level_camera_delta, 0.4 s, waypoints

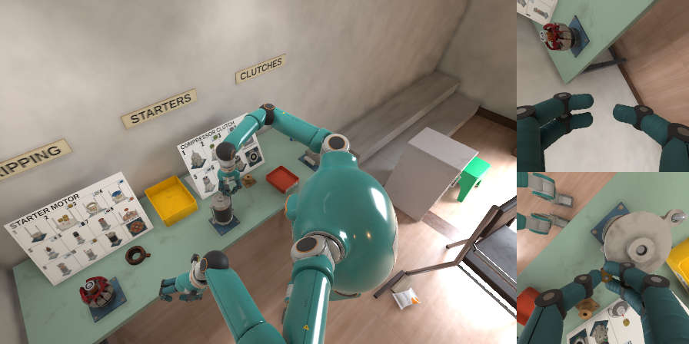R -120 895 718, 0 100 0, -100 0 -2, 1, tips 0 -9 146, 12 9 147, -12 10 146. L -253 845 268, -60 79 -9, 80 60 0, 20, tips 0 19 130, 12 -18 131, -12 -18 131. Base. Camera 1087, 0 73 68, 100 0 0

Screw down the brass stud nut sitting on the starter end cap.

R498500498500600500499t500517491i500487494m500487494 L500500500501500500500t500500500i500499500m500500500 B500500500
